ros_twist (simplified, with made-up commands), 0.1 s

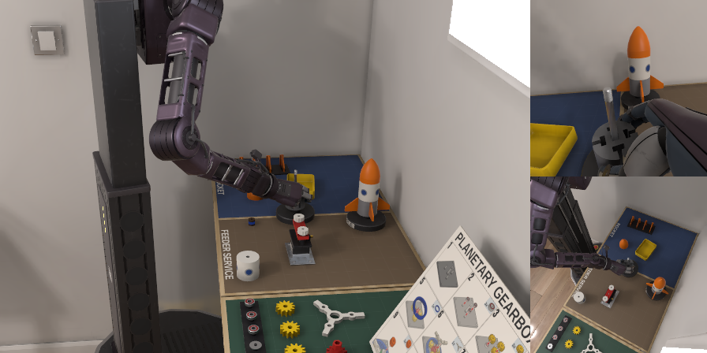R 310 -186 60, 39 61 -69, 85 -53 1, 44, tips 12 17 104, 21 73 105, 6 75 106, -8 36 47, -18 35 43. Base. Camera -324 -1613 873, 33 84 -44, 93 -36 1

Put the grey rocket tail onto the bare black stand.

twist: {linear: {x: -0.051, y: 0.012, z: -0.004}, angular: {x: 0.00, y: 0.00, z: 0.00}}
gripper: {position: 0.029}
thumb: {thumb_x: 0.000, thumb_y: 0.000, thumb_z: 0.000}
index: {index_x: 0.000, index_y: 0.000, index_z: 0.000}
middle: {middle_x: 0.000, middle_y: 0.000, middle_z: 0.000}
ring: {ring_x: 0.000, ring_y: 0.000, ring_z: 0.000}
little: {little_x: 0.000, little_y: 0.000, little_z: 0.000}
cmd_vel: {linear: {x: 0.000, y: 0.000}, angular: {z: 0.00}}
